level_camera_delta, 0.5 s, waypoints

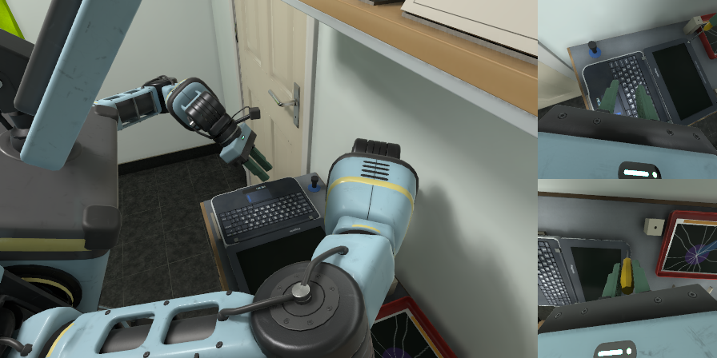R 155 527 413, 0 100 1, 59 1 -81, 19. L -27 516 641, 63 77 -12, -19 0 -98, 31. Base. Camera 663, -2 65 76, 100 3 0

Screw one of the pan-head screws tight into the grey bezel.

R500502500501633501481 L501500501500500500500 B500500500
